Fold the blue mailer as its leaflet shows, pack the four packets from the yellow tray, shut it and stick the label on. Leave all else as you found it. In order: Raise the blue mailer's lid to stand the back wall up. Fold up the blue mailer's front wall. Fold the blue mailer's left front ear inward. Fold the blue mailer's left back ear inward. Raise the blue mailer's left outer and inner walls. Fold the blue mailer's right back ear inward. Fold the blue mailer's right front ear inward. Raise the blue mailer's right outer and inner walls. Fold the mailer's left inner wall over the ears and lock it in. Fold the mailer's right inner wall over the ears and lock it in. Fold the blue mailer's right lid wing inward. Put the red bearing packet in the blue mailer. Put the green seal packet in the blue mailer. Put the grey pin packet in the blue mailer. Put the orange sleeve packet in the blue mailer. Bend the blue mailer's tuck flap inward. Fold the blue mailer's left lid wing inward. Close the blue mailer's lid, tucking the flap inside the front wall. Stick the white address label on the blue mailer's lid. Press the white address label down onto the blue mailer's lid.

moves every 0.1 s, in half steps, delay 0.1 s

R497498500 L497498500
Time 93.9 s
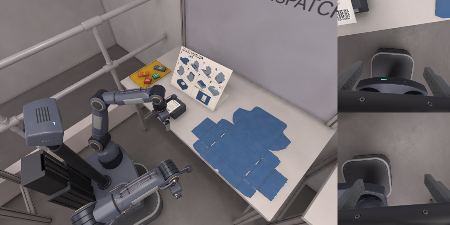C553 R484728307500600500546500411110e417668268 L473712392500600500546500411110e397669402

R497496500 L497496500
R499486501e500488500 L497488500e500488500
R499474501e500474500 L497474500e500474500
R497462500e500460500 L497462500e500460500
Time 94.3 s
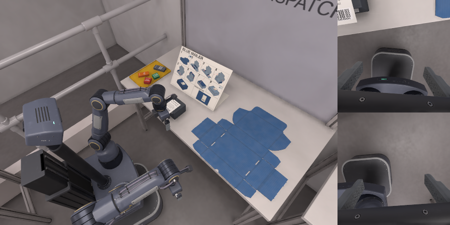C553 R484727307500600500546500411110e417667268 L473711392500600500546500411110e397668402

R497454500e500456500 L499454501e501458499
R497444500e500456500 L499444501e504456499
R497446500e500456500 L497446500e503458500
R497450500e500456500 L497450500e501456501
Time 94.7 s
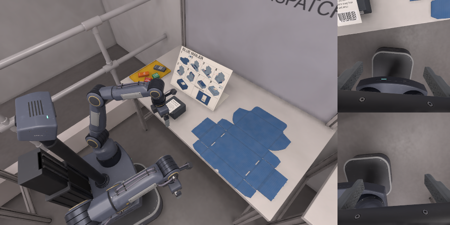C553 R484717307500600500546500411110e417659268 L473700392500600500546500411110e398660402

R499454501e501456501 L497454500e500456500
R499454501e501456501 L499454501e501456499
R499454499e500456500 L499454499e501456499
R499456499e500456500 L499458499e500456500
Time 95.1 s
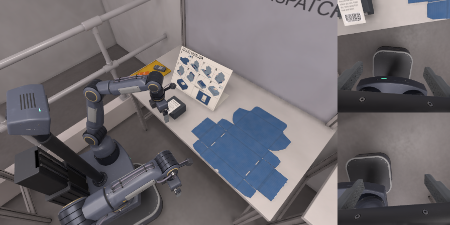C553 R484707308500600500546500411110e417650268 L473691392500600500546500411110e398651402

R497456500e500456500 L497456500e500456500
R497456500e500456500 L496456501e500456500
R497456500e500456500 L497456500e500456500
R497456500e500456500 L497456500e500456500
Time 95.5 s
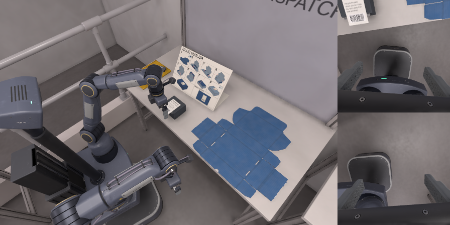C553 R484700307500600500546500411110e417641268 L473683392500600500546500411110e398642402

R497456500e501456499 L499456501e501458501
R497456500e501456499 L497456500e501456501
R499454501e501456501 L497454500e500456500
R499454501e501456501 L497456500e500456500
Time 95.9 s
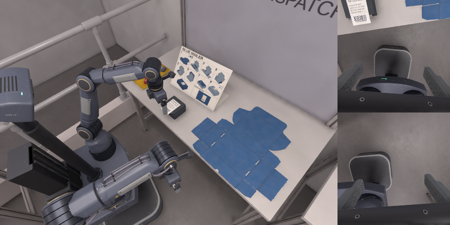C553 R484690307500600500546500411110e417632268 L473673392500600500546500411110e398633402

R497460500e500456500 L497460500e499456501
R497470500e500458500 L497470500e497458503
R497482500e500472500 L497482500e499472501
hold
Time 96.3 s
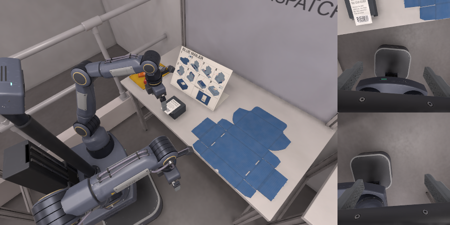C553 R484682307500600500546500411110e417622268 L473666392500600500546500411110e397624402

hold
hold
hold
hold
B501499500
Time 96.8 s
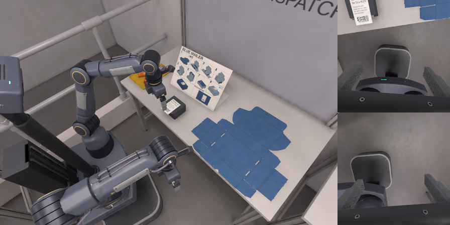C553 R484682307500600500546500411110e417621268 L473666392500600500546500411110e397623402

B504494502
B508487504
B513478507
B518471509
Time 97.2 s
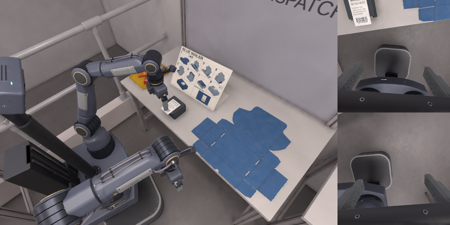C553 R488682306500600500547500412110e420621267 L476665391500600500547500412110e400623401

B522464511
B526459513
B529453515
B532448516
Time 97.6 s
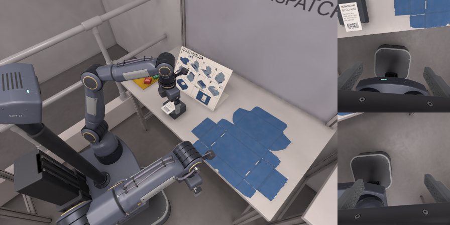C553 R505682301500600500550500413110e436621260 L490665384500600500550500413110e412623393

B535444517
B538440518
B539438519
B540436520
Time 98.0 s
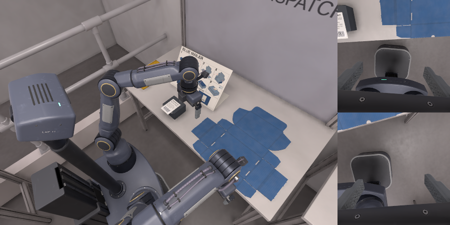C553 R530682294500600500554500416110e463621249 L511666376500600500554500416110e432623382

B539439519
B539439519
B538440519
B535443518
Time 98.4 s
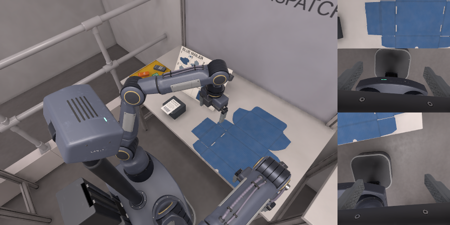C553 R559682287500600500559500419110e494621239 L536666369500600500559500419110e456623369

B533446517
B530452515
B528457513
B523463511
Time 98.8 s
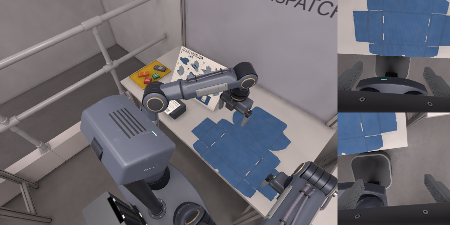C553 R583682283500600500562500422110e521621232 L556665363500600500563500422110e477622360

B519470509
B514477507
B509485505
B504493503
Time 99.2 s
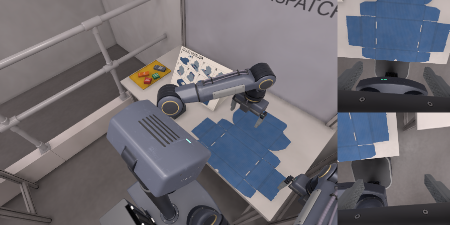C553 R595682281500600500564500423110e537621228 L566665361500600500564500423110e489622355

hold
hold
hold
hold
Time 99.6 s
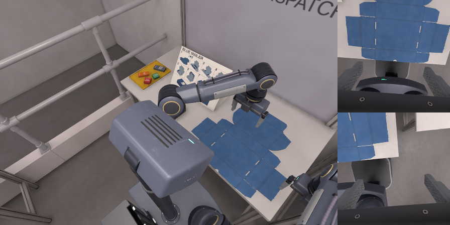C553 R597682281500600500565500424110e540621228 L567665361500600500565500424110e491622355

R517524531500500500460 L517534520503506494500
R538546562501500499460 L536568540507510487500
R551562580500500500460 L547590554508512486500
R549560578 L546586550507514484500
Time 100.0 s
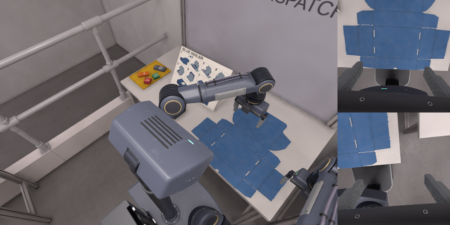C553 R602688289500600500565500424110e546621232 L573675366505600503561499421110e492623356

R549558578 L545584549507514484500
R549558578503498497460 L545584549508514483500
R551560577503498497460 L546586550510514484500
R549560576501500496460 L545584549510512484500
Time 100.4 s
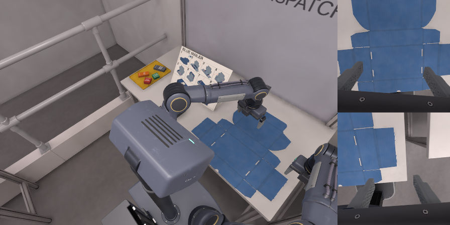C553 R613701305500600500565501424070e561622247 L583693376516599507553497415110e496626360

R551560577500500497460 L546588550508514483500
R549560578501500499460 L546586550508514483500
R549560578 L546586550508514483500
R551560577503500497460 L545586549508512483500
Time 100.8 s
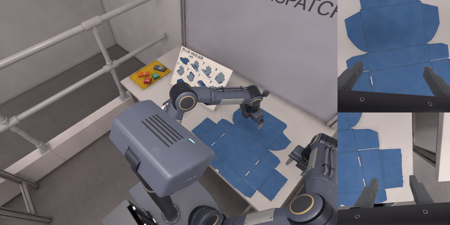C553 R623714321500600501565500424048e574628262 L593711387527596510544497410110e502631365

R552558578503500497460 L545586549508514483500
R549558576501500499473 L545584549508514486500
R551560577 L547586552510514484500
R551560577500500497500 L546586550508512483500
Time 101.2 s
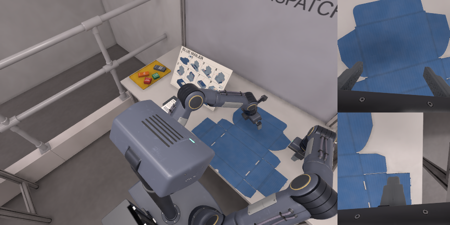C553 R634726337501600501565501424000e585640277 L602729397538592512535498406110e510640372

R551560577501500496500 L542584546507512484500
R549558578 L533582538507510487500
R549556573 L522572524
R545558569 L509564508501502496500
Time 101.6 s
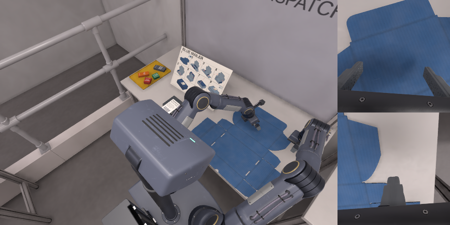C553 R644737351502600501565500424000e593657293 L610744405547588513528500404110e517652380

R530564549 L501546501
R515568528 L497530500
R506546511 L499516499
L497518497
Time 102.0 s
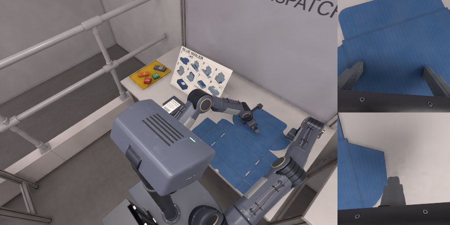C553 R651752362502600501565500424000e595679305 L611754406549586514527500404110e520658382

R500500500501500499500 L497520497
hold
hold
hold
R499510499 L494520497
